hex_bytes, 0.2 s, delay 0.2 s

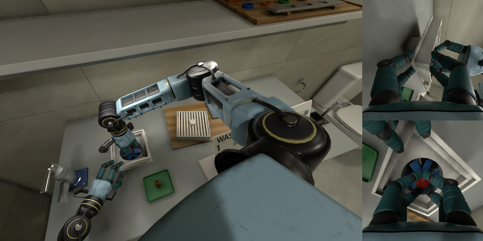R -220 571 298, 0 100 0, -83 0 56, 0, tips 19 -7 130, 19 6 130, -19 7 131, -19 -6 130. L -253 576 215, 16 34 93, 5 -94 34, 27, tips 18 22 130, 19 -21 130, -19 -21 130, -19 21 131. Base. Head -46 52. Camera 644, 0 79 62, 100 0 0

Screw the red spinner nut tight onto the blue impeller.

8028028087FC7FBD21FFF8008008008008008008007F0802800800800800800800800800800E38800800800800800800800800800800800800800800800800800
